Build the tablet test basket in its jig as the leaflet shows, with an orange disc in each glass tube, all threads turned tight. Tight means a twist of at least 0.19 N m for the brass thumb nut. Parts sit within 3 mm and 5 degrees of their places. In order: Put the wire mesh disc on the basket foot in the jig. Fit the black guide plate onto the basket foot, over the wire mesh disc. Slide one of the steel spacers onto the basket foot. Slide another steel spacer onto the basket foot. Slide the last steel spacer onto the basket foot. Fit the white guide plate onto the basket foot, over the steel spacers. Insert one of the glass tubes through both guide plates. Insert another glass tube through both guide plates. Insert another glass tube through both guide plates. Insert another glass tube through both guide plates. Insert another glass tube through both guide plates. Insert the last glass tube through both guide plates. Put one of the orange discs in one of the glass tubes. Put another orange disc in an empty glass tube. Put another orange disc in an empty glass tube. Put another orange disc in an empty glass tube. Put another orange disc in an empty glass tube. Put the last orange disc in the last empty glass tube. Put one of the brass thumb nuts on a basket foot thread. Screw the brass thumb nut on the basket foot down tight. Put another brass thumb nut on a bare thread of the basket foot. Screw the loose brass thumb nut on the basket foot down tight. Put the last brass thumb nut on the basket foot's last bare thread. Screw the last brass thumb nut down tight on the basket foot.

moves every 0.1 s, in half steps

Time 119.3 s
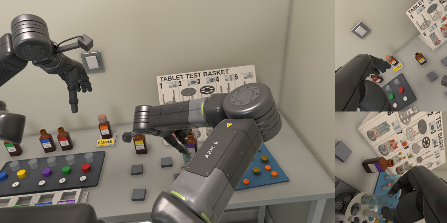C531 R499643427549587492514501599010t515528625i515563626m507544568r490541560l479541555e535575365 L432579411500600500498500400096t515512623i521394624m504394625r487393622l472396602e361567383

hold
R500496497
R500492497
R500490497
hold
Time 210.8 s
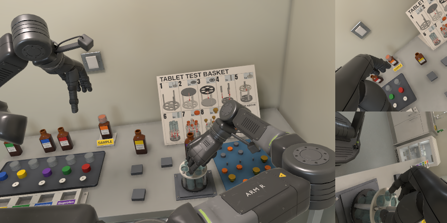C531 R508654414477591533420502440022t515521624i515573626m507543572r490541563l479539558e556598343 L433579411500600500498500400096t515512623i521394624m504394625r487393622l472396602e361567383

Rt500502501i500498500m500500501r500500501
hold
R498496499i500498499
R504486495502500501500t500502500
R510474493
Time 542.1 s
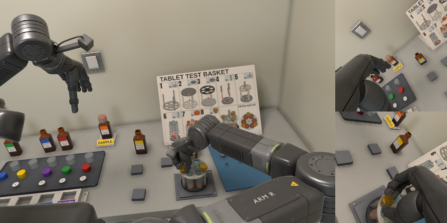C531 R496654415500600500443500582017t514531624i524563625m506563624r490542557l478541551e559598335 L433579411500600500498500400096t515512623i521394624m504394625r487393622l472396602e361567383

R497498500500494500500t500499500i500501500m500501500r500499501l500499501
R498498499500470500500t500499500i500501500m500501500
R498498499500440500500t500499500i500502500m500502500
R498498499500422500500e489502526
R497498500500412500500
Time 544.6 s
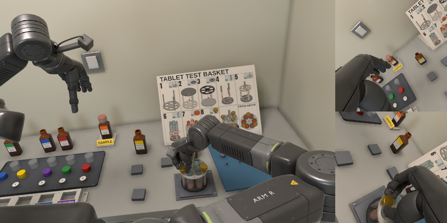C531 R496654415500600500443499582017t512532624i524563625m506564624r490541557l479541552e559597335 L433579411500600500498500400096t515512623i521394624m504394625r487393622l472396602e361567383

Rt507512497m500495499r500501499l500501499
Rt506510498i499496499m500496499
R497498500500498500500t502504499i499498499m500499499
R498498499500494500500t499500500i500500499m500501500l500499501
R498498499498470499500t500499500i500501500m500502500r500500501
R498498499500440497500i500502500m500502500
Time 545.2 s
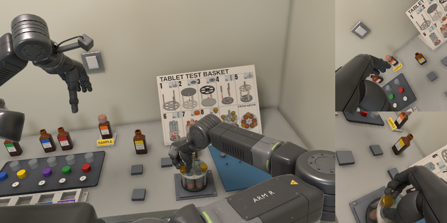C531 R496654415500600500436500577020t512530624i524564625m506565625r490542557l478541552e559597336 L433579411500600500498500400096t515512623i521394624m504394625r487393622l472396602e361567383

R497498498500420500500
R498498499500414500500t500500499
R498498499500408500500m500499500e473508555
R497498498500404500500i500499500
R497496498502420501500
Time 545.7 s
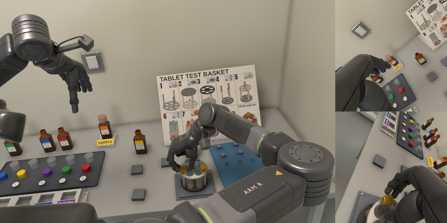C531 R496654415501600500401501511021t513529623i524565625m506565625r490541558l478541552e554599347 L433579411500600500498500400096t515512623i521394624m504394625r487393622l472396602e361567383

R497496498502456501500
hold
Rt499501500
hold
Rt503498501m501499501r500499509l501498507
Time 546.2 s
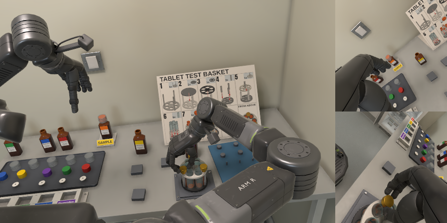C531 R496654415500600500400500492021t511529624i524564625m506565625r490541558l478541552e551600351 L433579411500600500498500400096t515512623i521394624m504394625r487393622l472396602e361567383

Rt504504500i500499500m501499500r500499508
R498498499500506500500t505518495i499493498m500492497r500500504l501499504
R498498499500534500500t503519494i499492498r500500497l501501498
R497496498500564500500t502516495r500500497e527488455
R497496498500582500500t502516495i499493498m500492497r500500497
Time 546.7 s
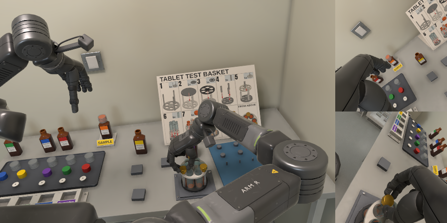C531 R496654415500600500401500514017t513531623i524562625m506563625r490540562l479539556e554599346 L433579411500600500498500400096t515512623i521394624m504394625r487393622l472396602e361567383

R497496498500586500500t505517495i498492498m500491497r500500497l500500498
R498496499500584500500t507518494m499491496l500500498
R498496499502582501500t509519493i498492497m499490496r500500497l500500498
R498496499502558501500t510518494m499491496r500501497l500501498
Rt510516495i498493497m500492497l500501498
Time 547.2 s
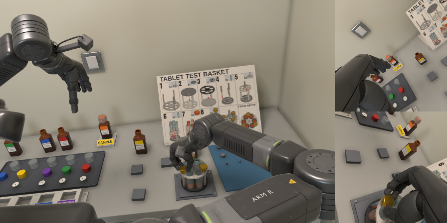C531 R496654415500600500431499573015t509532623i524562624m506563624r490541558l479540553e559597336 L432579411500600500498500400096t515512623i521394624m504394625r487393622l472396602e361567383

Rt511516495i498493498
Rt511515496m500494498r499501499l500501499
Rl500501499
R495496496t506509498i499495499m500497499r500501499
Rt500502500i500499500m500499500r501500500l500499500
R495496496500486500500t499499500i500501500m500501500
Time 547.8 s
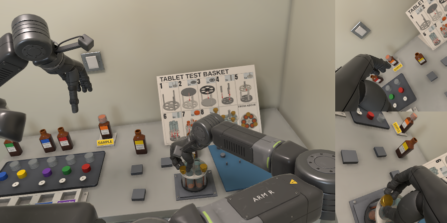C531 R496654415500600500433499574017t510531624i524563625m506562624r490542556l478541551e559597336 L433579411500600500498500400096t515512623i521394624m504394625r487393622l472396602e361567383

R495498496498456499500t500499500m500502500r500499501
R497498498498430499500i500501499e487504528
R498498499500418500500
R498498499502416501500t500501499
R498500499500414500500t500501499i500499500
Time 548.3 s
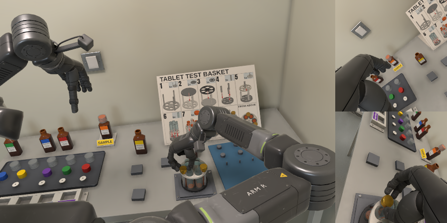C531 R496654415500600500404500527020t510529624i524564624m506564625r490541557l478540552e555598344 L433579411500600500498500400096t515512623i521394624m504394625r487393622l472396602e361566383

R498498499501424498500e468504555
R497496498501454498500
hold
R500496497500498500500
hold
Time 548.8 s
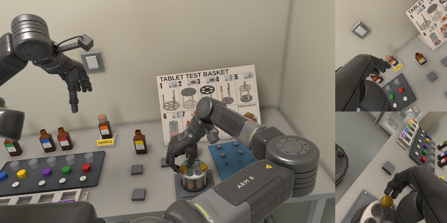C531 R496654415500600500400500491020t510529623i524564624m506564625r490541557l478540552e551599351 L433579411500600500498500400096t515512623i521394624m504394625r487393622l472396602e361566383

Rt505498501i500502501m500501501r500499504l501499504
R497498498500502500500t505500501i499502501r500499509l501499508
R497498498500504500500t506516496i498494498m500493497r500500506l501499506
R498498499501528498500t505532488i498485495m499485493r499501501l500501501
R498498499501558498500t505536484i498483494m499483492r500500497l501500497
